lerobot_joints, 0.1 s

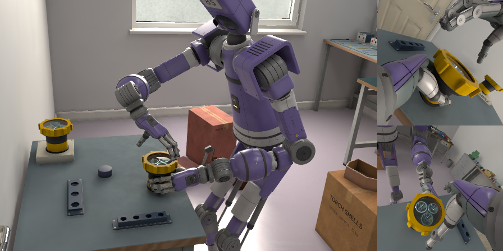R joints 83 9 -66 81 92 -86 -59, 406 99 148, -5 -2 -100, -57 82 1, 96, tips 15 -30 113, 21 124 113, 4 124 114, -13 124 110. L joints -8 13 -10 113 38 -5 47, 390 89 42, 55 -79 -28, -82 -57 0, 83, tips 16 0 124, 21 -100 126, 4 -95 125, -12 -94 122. Torso joints 465. Base. Camera 880 1245 794, -42 -82 -40, -90 43 6
{"right_j1.pos": 83.3, "right_j2.pos": 9.0, "right_j3.pos": -65.8, "right_j4.pos": 81.1, "right_j5.pos": 92.5, "right_j6.pos": -85.9, "right_j7.pos": -58.9, "right_grip.pos": 100, "right_thumb_x.pos": 14.9, "right_thumb_y.pos": -29.7, "right_thumb_z.pos": 112.6, "right_index_x.pos": 21.0, "right_index_y.pos": 123.5, "right_index_z.pos": 112.9, "right_middle_x.pos": 4.2, "right_middle_y.pos": 123.8, "right_middle_z.pos": 113.7, "right_ring_x.pos": -12.6, "right_ring_y.pos": 124.0, "right_ring_z.pos": 110.4, "left_j1.pos": -8.4, "left_j2.pos": 12.5, "left_j3.pos": -10.4, "left_j4.pos": 113.4, "left_j5.pos": 38.4, "left_j6.pos": -4.8, "left_j7.pos": 46.8, "left_grip.pos": 86, "left_thumb_x.pos": 15.5, "left_thumb_y.pos": 0.3, "left_thumb_z.pos": 124.4, "left_index_x.pos": 20.7, "left_index_y.pos": -99.8, "left_index_z.pos": 126.0, "left_middle_x.pos": 4.0, "left_middle_y.pos": -94.9, "left_middle_z.pos": 125.2, "left_ring_x.pos": -12.3, "left_ring_y.pos": -93.9, "left_ring_z.pos": 121.6, "t1.pos": 465.2, "forward.pos": 0.0, "left.pos": 0.0, "turn_left.pos": 0.0}

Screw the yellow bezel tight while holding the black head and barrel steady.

{"right_j1.pos": 84.5, "right_j2.pos": 6.6, "right_j3.pos": -66.5, "right_j4.pos": 77.1, "right_j5.pos": 94.9, "right_j6.pos": -90.8, "right_j7.pos": -68.5, "right_grip.pos": 100, "right_thumb_x.pos": 15.1, "right_thumb_y.pos": -29.8, "right_thumb_z.pos": 112.6, "right_index_x.pos": 21.0, "right_index_y.pos": 123.6, "right_index_z.pos": 112.9, "right_middle_x.pos": 4.3, "right_middle_y.pos": 123.4, "right_middle_z.pos": 114.1, "right_ring_x.pos": -12.6, "right_ring_y.pos": 124.0, "right_ring_z.pos": 110.3, "left_j1.pos": -8.4, "left_j2.pos": 12.6, "left_j3.pos": -10.5, "left_j4.pos": 113.4, "left_j5.pos": 38.4, "left_j6.pos": -4.8, "left_j7.pos": 46.8, "left_grip.pos": 84, "left_thumb_x.pos": 15.5, "left_thumb_y.pos": 0.9, "left_thumb_z.pos": 124.4, "left_index_x.pos": 20.8, "left_index_y.pos": -103.7, "left_index_z.pos": 124.4, "left_middle_x.pos": 4.0, "left_middle_y.pos": -89.9, "left_middle_z.pos": 125.2, "left_ring_x.pos": -12.3, "left_ring_y.pos": -88.9, "left_ring_z.pos": 121.6, "t1.pos": 465.2, "forward.pos": 0.0, "left.pos": 0.0, "turn_left.pos": 0.0}
